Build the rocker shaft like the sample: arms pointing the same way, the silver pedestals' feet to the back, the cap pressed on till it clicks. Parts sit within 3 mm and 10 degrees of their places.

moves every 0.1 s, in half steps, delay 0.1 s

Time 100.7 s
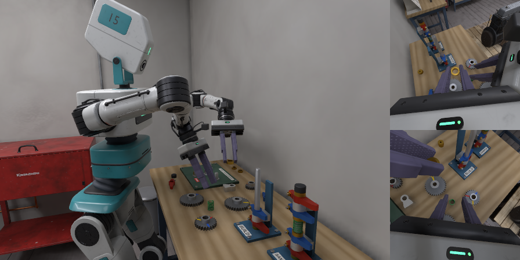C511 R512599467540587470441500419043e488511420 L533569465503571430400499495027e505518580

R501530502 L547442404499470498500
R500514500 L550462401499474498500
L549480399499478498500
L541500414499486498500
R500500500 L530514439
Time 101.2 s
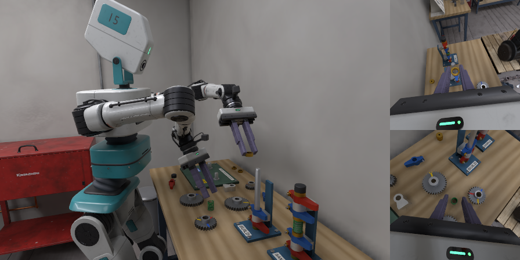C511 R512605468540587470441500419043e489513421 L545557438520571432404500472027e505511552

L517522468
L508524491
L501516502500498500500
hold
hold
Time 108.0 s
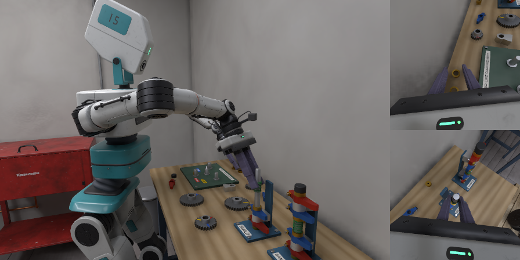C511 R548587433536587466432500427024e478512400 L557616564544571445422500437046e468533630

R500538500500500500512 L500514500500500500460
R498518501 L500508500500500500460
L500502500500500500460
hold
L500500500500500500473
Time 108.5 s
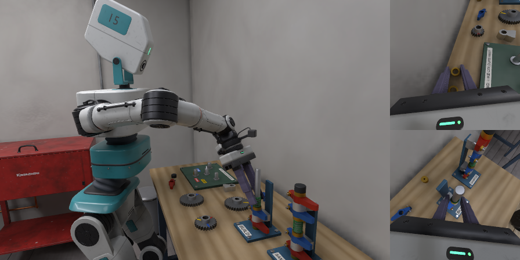C511 R548595434537587466432500427036e479514400 L558618564544571445422500437027e469534630

hold
R500496500 L500496500
R492484506 L499482498
R481470518 L498462494
R459460539 L497440468
R441452551e498464510 L497426437
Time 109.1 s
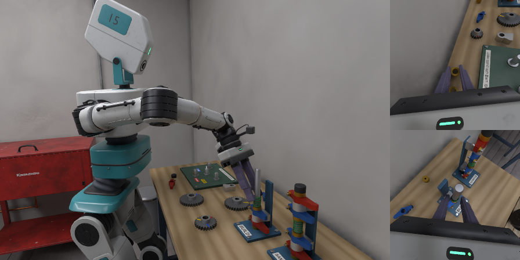C511 R545590436537587466432500427036e478511401 L557613563544571445422500437026e468531631

R450434537501496502500 L495424413500502500500
R469414510503490503540 L494426399
R492398478505482506540 L491428393500504500500
R510396453506472511540 L493428391e546460464
R520416424507466512540 L493430391498504501500e549456456
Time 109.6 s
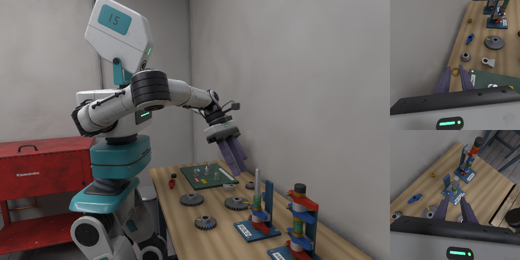C511 R536568440538588472440500420036e469500394 L556592537543571444421501439026e477520624

R526446400506464511540 L493432391
R530482386505462512539 L494432393498504501500
R532514385505462512500 L494430393
R528556402503462513500 L493434391499504498500e545454429
R519588422502464512500 L493438389e543456423
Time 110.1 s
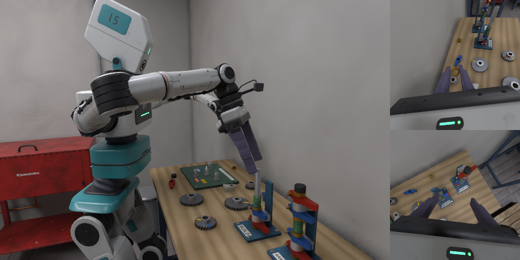C511 R544561412533594491471501404100e456508380 L554573507541571443419500442026e491509608

R512612446500466510500 L494444386499504498500e541464414
R507620465499470508500 L491452383
R503614482498478507500 L491460380500504500500
R502596490e510526502 L493466379
R502564496500496500500 L492478377497504500500
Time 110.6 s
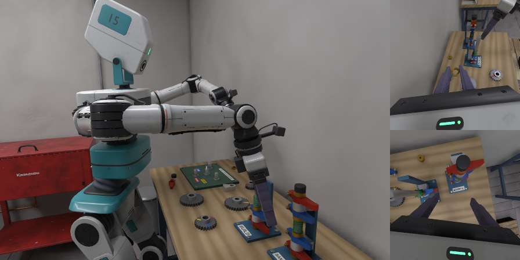C511 R546591400526597500497500400100e458519379 L552560475539571442417500445026e501501581

R500536500 L492484374
R500516500 L492492374499502498500e507498380
R500504500 L492498377
L494506393499502498500
L496514417
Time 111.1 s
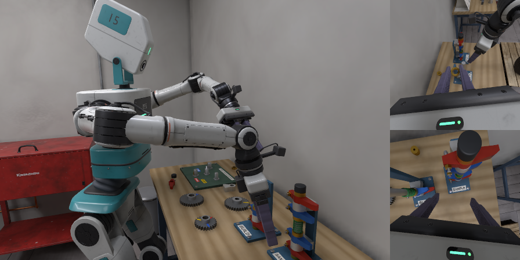C511 R546598400526597500498500400100e458521379 L549557441538571440415500447026e502502550

L500520456
L501522486
L503514500
hold
hold
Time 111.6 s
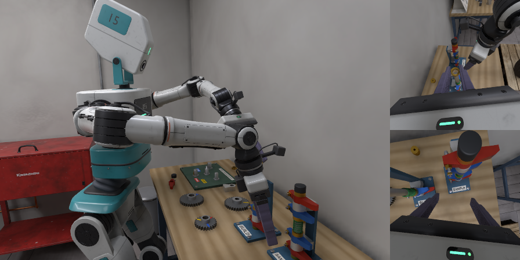C511 R546598400526597500498500400100e458521379 L548562432538570440415500447026e502505544

L501500502
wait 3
L501510502501500502500
L500522503
L498528501
L500530500
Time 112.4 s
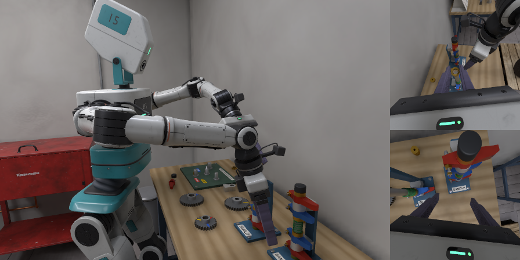C511 R546598400526597500498500400100e458521379 L549565432537571440415500447026e502507544

L500546500
L500566500
L500578500
L500578500
L500558500
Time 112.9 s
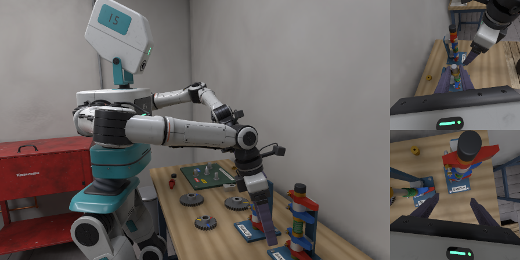C511 R546598400526597500498500400100e458521379 L549581432537571440415500447026e503516542

L500534500500500500513
L500514500e498498494
Le499498496
hold
R498500504 L500498503
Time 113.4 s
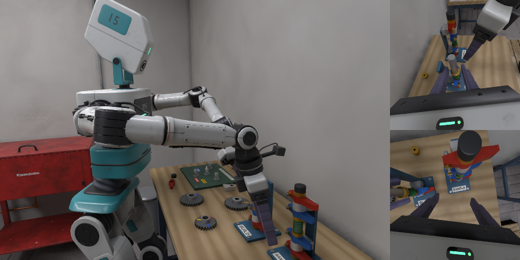C511 R546598400526597500498500400100e458521379 L549588432537571440415500447039e503517541

R490498516 L495484509
R480494535 L485470523
R461488566 L469462554
R446484594 L458466584500500500506
R439482608 L467480611e502456605
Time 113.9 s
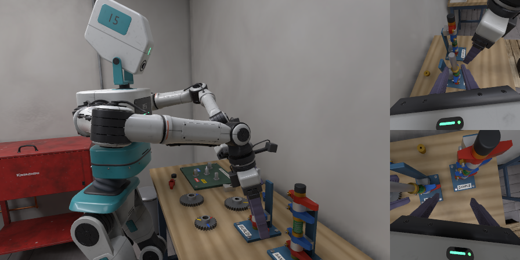C511 R540597411526597500498500400100e456519378 L544581441537571440415500447039e505509554

R441482614 L484496625501498502500e496472615
R455486621 L496510630e491488617
R474490625 L505518631501498502500e482498616
R510496624 L511520632501496502500e474504613
R542502619 L512520630501496502500e466506609
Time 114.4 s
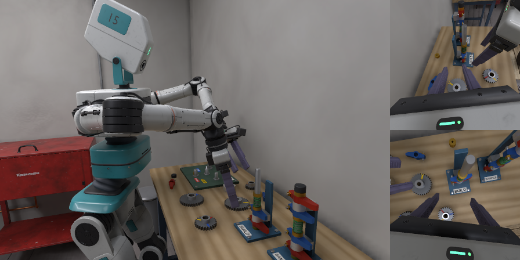C511 R529593444526596499498500400100e468515388 L541582475539571441416500445045e501506586

R570508606 L514522629500496500500e458504603
R588512593 L512522628500496500500e450506599
R599516584 L512520628501496502500e442528603
R604518578 L512522628501496502500e434546602
R600520570 L512522620e431550589
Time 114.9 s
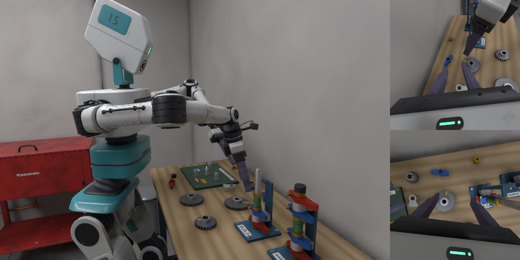C511 R550596471525597499498500400100e488519417 L545587510541571442419499442045e486512615

R591522562 L510518609502498499500e434532568
R575530550 L512516612502496499500
R555544535 L513518622
R534544519 L512520628501496502500
R517536504 L511522626500496500500
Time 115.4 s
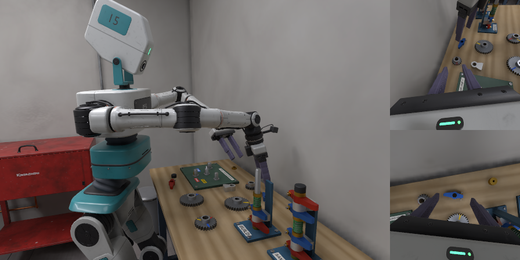C511 R570604486525597500498500400100e493529442 L548592543543571444421500439045e466521632

R506522495 L511524623502498499500
R502510496 L511530623
L512538602
L508548569500498500500
L504546536
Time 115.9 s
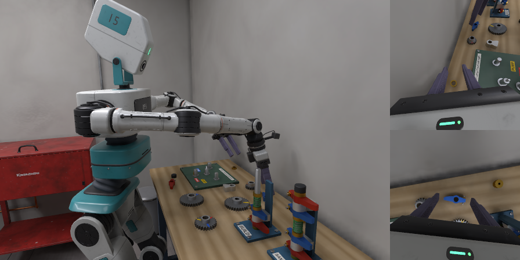C511 R571608486526597500498500400100e493530443 L551601574544571444422500438045e456527637

L502536514502500499500
L501522502
Le507494499
hold
hold
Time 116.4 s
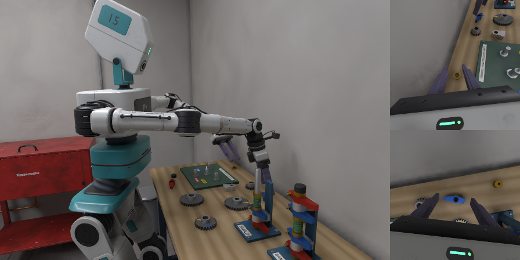C511 R571608485526597500498500400100e493530443 L551607577544570445422500437045e457527636

R500504500
R500512500
R500524500
R498538501
R498548501
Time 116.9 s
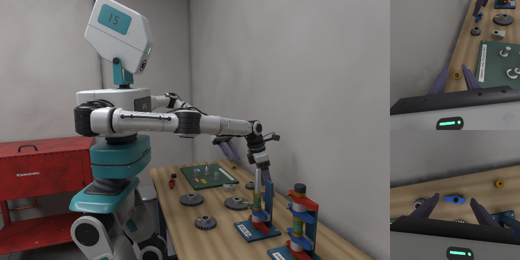C511 R571612485526597500498500400100e493533444 L551607577544571445422500437045e457527636

R500538500
R500524500500502500460
R500510500500502500460
R500504500500500500460
hold
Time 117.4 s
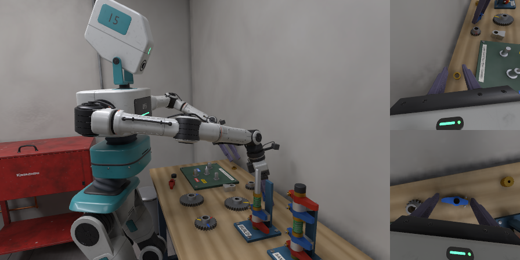C511 R571619485526597500497500400100e493537446 L551607577544571445422500437045e457527636

R500500500500500500460
R500500500500500500490
R500498500500500500490
R500482500500500500490
R499460498500502500500
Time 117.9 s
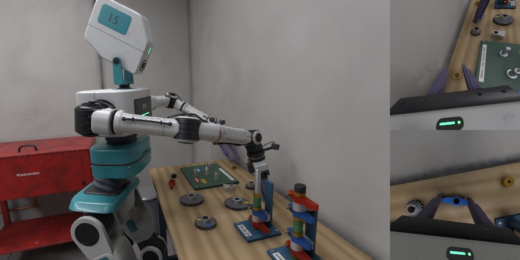C511 R571618485526597499497500400081e493536445 L551607577544571445422500437045e457527636

R485428492500518500500
R472406482500538500500
R467408476500556500500
R468422477500570503500
R469430479500576503500
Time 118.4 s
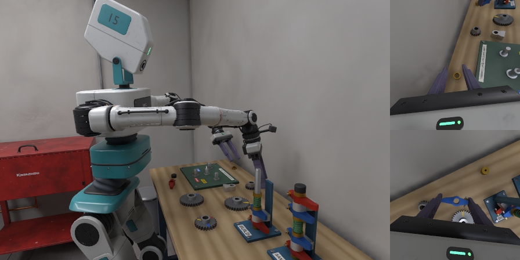C511 R564596481524597489458500409081e493522438 L551607577544571445422500437045e457527636

R469434479500576500500
R469436479500576500500
R469438479498576501500
R469438479498574501500
R468438477500574500500
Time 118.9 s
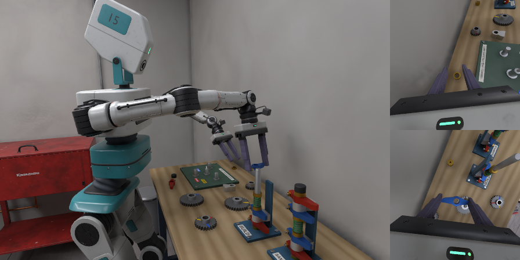C511 R556579475511596476409500459081e492512442 L551607577544571445422500437045e457527636

R469440472500576500500
R470442467500576500500
R474446462500574500500
R477448457500574500500
R479456450500576500500
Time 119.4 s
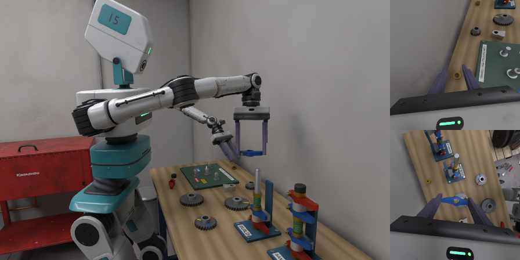C511 R548563466493597476404500530081e491506441 L551607577544571445422500437045e457527636

R484464443498576501500
R490476438498574501500
R495488434500574500500
R500496422500574500500
R505502412500568500500
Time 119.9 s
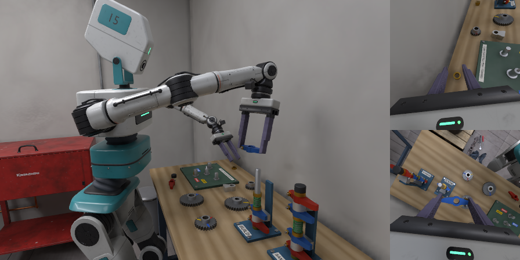C511 R546557448478597487448500585081e490505434 L551607577544571445422500437045e457527636

R508510416498548501500
R507518427497524500500
R504522458499508498500
R501524486
R500514500500500500500
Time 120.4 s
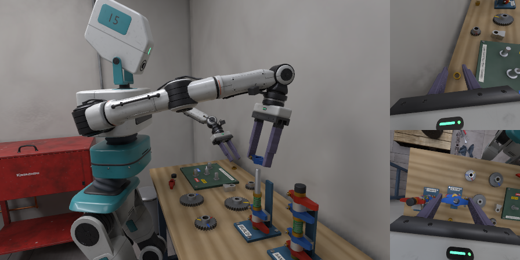C511 R547562432476597492470500595081e490509428 L551607577544571445422500437045e457527636

R501504502
hold
hold
hold
R498510501
R498520501
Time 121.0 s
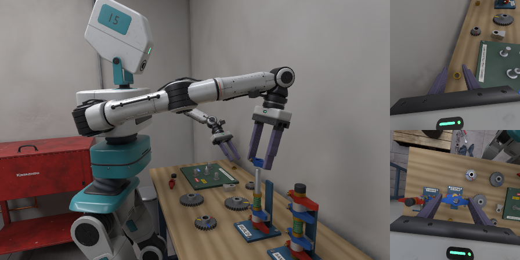C511 R547563432475597492470500595081e490509428 L551607577544571445422500437045e457527636

R500524500
R500528500
R500544500
R501560502
R501568502
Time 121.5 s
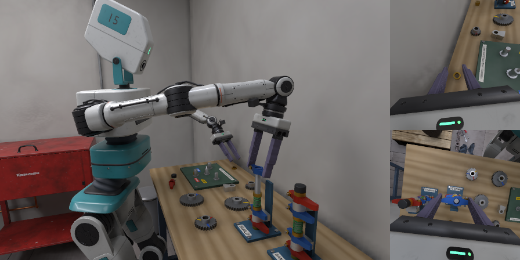C511 R547573433475597492470500595081e490514424 L551607577544571445422500437045e457527636

R500566500
R500550500
R500530500499502498512
R500512500
R500504500
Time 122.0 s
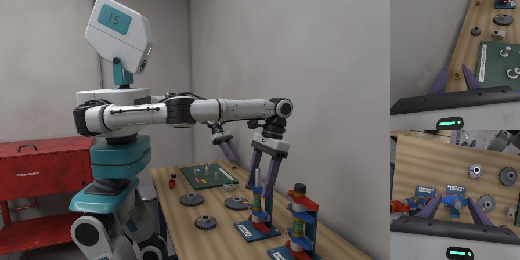C511 R547586433476597492471501596083e490520422 L551607577544571445422500437045e457527636

hold
R500498500
R500482500
R501462502
R500428503
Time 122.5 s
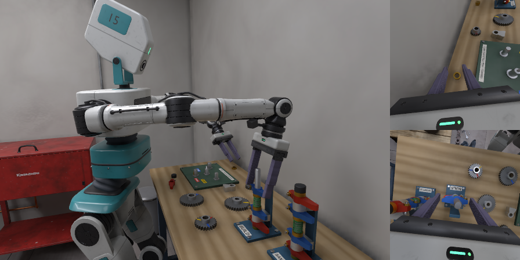C511 R547582433476597492471501596093e490518422 L551607577544571445422500437045e457527636

R499402508503498500500
R496396532503488500500
R492404559506476501460
R489424577511456501460
R489446584516436500460
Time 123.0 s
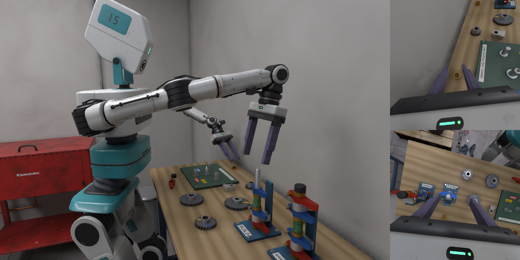C511 R545557444477597493453495588088e489506430 L551607577544571445422500437045e457527636

R491466580517428499463e496474524 L500500500
R490478576517428499500
R489490574517428499500
R490502576517426499500
R493516573514426498500
